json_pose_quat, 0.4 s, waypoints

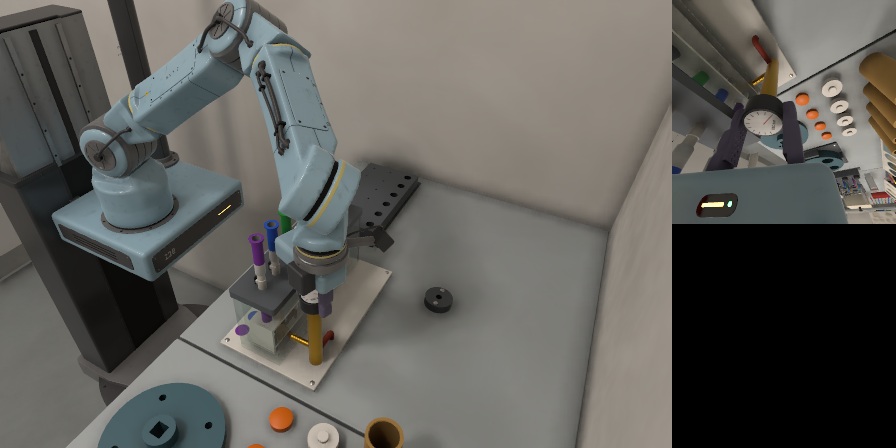R 630 -159 973, 1 0 -100, 94 -35 0, 40. Camera 857 -538 1464, -38 69 -62, 88 48 0
{"arm": {"position": [0.630, -0.159, 0.973], "rotation": [0.000, 0.822, 0.569, 0.004], "gripper": 0.040}}

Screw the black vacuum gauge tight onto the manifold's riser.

{"arm": {"position": [0.617, -0.171, 0.973], "rotation": [-0.003, 0.986, 0.168, 0.002], "gripper": 0.031}}
